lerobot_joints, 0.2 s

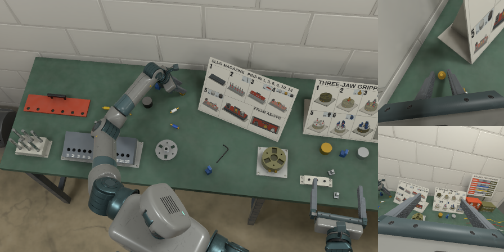R joints 11 65 58 141 -89 88 23, 429 -439 535, 92 25 -31, 28 -96 3, 128. L joints 44 36 -29 77 -123 79 -21, 761 342 59, 37 -28 -89, -60 -80 0, 40. Torso joints 827. Base. Camera -92 -252 1846, 35 23 -91, 46 -89 -5
{"right_j1.pos": 10.7, "right_j2.pos": 65.4, "right_j3.pos": 57.6, "right_j4.pos": 141.2, "right_j5.pos": -89.0, "right_j6.pos": 88.3, "right_j7.pos": 23.1, "right_grip.pos": 100, "left_j1.pos": 43.8, "left_j2.pos": 36.0, "left_j3.pos": -29.1, "left_j4.pos": 77.2, "left_j5.pos": -122.8, "left_j6.pos": 79.3, "left_j7.pos": -21.2, "left_grip.pos": 31, "t1.pos": 826.8, "forward.pos": 0.0, "left.pos": 0.0, "turn_left.pos": 0.0}

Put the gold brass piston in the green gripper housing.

{"right_j1.pos": 10.7, "right_j2.pos": 65.3, "right_j3.pos": 57.7, "right_j4.pos": 141.3, "right_j5.pos": -88.9, "right_j6.pos": 88.3, "right_j7.pos": 23.1, "right_grip.pos": 100, "left_j1.pos": 42.9, "left_j2.pos": 35.5, "left_j3.pos": -29.5, "left_j4.pos": 75.9, "left_j5.pos": -123.3, "left_j6.pos": 77.3, "left_j7.pos": -22.1, "left_grip.pos": 31, "t1.pos": 826.8, "forward.pos": 0.0, "left.pos": 0.0, "turn_left.pos": 0.0}
